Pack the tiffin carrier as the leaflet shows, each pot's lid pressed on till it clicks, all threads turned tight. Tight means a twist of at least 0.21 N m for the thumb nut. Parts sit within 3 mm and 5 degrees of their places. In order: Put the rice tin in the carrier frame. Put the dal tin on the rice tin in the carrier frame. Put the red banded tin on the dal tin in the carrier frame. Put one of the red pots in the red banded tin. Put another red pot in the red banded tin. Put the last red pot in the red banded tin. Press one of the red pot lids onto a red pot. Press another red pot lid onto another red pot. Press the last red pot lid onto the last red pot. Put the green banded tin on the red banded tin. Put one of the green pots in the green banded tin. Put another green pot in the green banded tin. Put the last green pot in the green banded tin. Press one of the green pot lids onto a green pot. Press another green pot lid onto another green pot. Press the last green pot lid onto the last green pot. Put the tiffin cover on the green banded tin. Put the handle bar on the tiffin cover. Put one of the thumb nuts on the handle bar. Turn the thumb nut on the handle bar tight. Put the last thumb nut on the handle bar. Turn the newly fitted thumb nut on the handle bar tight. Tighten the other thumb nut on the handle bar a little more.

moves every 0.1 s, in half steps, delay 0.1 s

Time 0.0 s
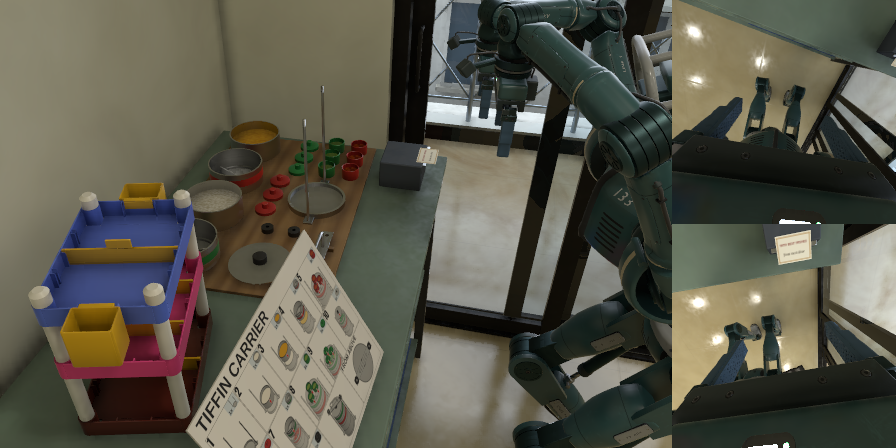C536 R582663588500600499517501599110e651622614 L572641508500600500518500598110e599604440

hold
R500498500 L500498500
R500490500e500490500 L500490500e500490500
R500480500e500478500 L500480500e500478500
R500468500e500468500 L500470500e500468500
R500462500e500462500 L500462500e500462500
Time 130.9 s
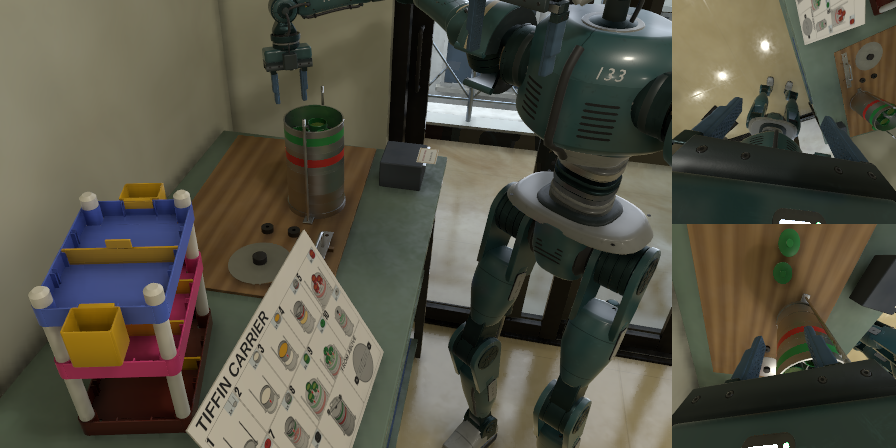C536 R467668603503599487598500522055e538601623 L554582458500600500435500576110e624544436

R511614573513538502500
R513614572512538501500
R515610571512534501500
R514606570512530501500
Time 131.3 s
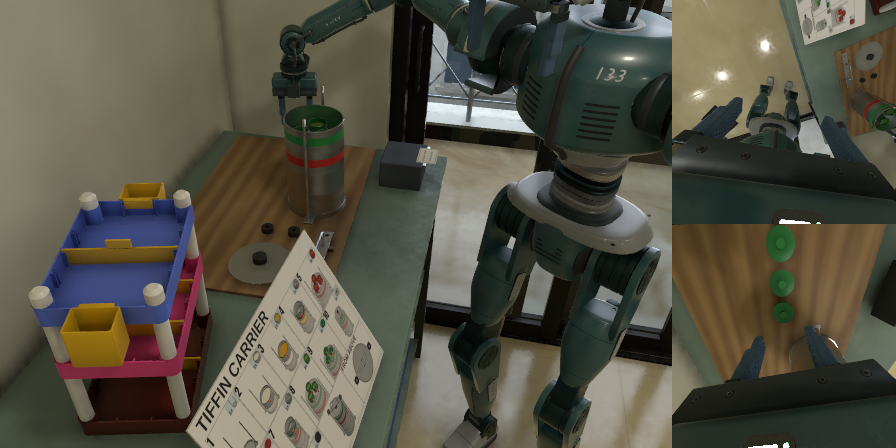C536 R469692618500600495600499495055e537602622 L554582458500600500435500576110e624544436

R512586557509522500500
R508562541504514500500
R505534522503508501500
hold
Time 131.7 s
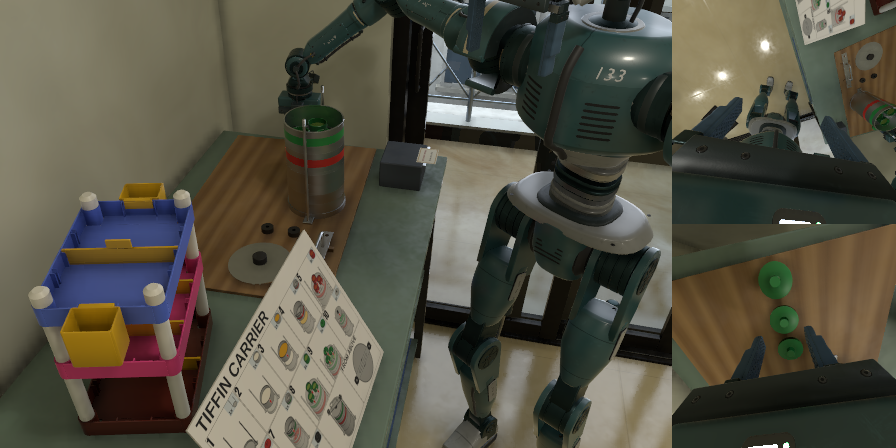C536 R471709629500600499598500480055e530607619 L554582458500600500435500576110e624544436

hold
hold
R499526498500498500473
R500550496
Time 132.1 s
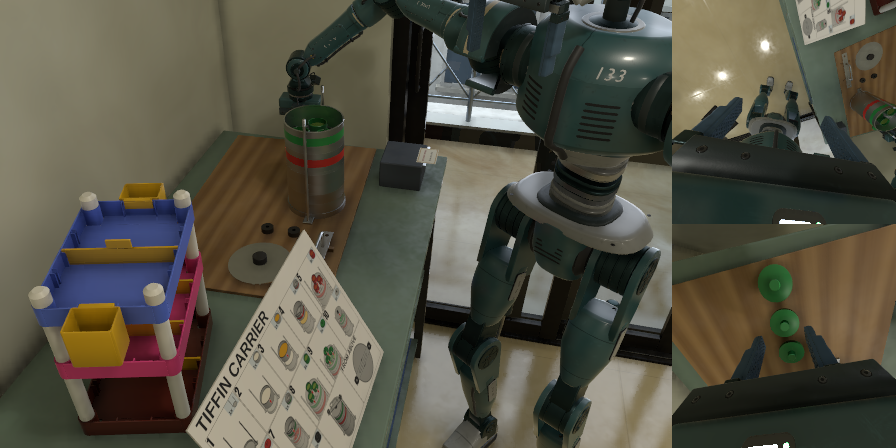C536 R471709629500600500598500479055e529607618 L554582458500600500435500576110e624544436

R500554496
R500542500
R499524503503500501500
hold
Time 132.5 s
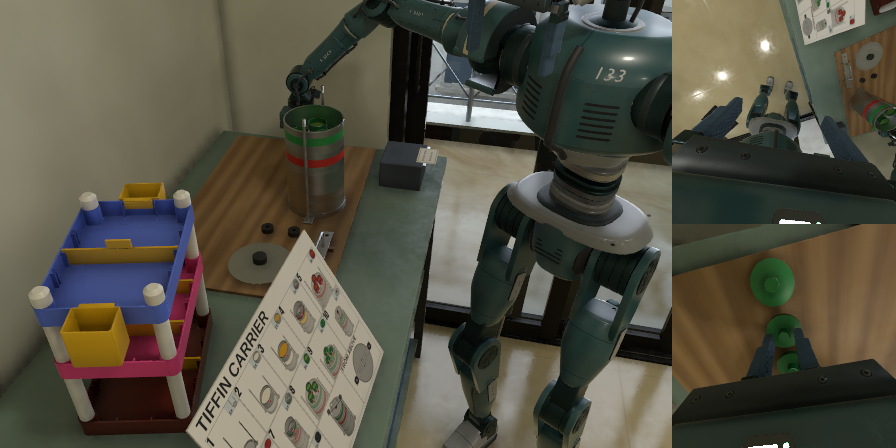C536 R471720628500600500598500480028e524612615 L554582458500600500435500576110e624544436

hold
hold
R502500499500500500472
hold
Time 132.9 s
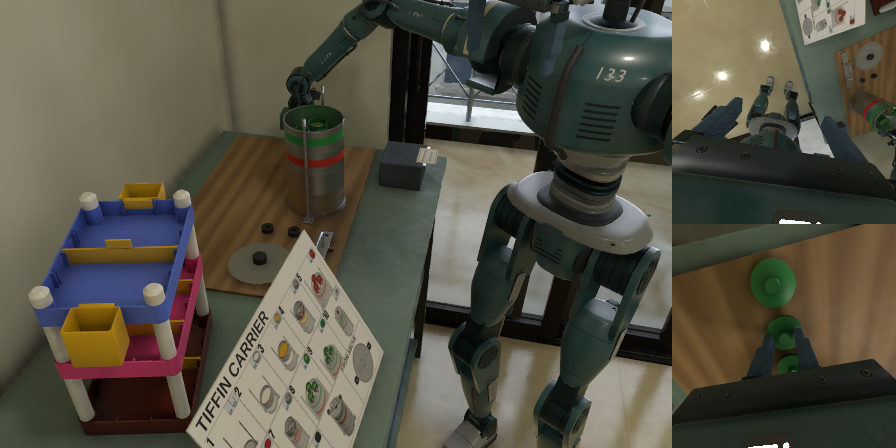C536 R471720628500600501598500480027e523612614 L554582458500600500435500576110e624544436

hold
hold
hold
hold
R499486498
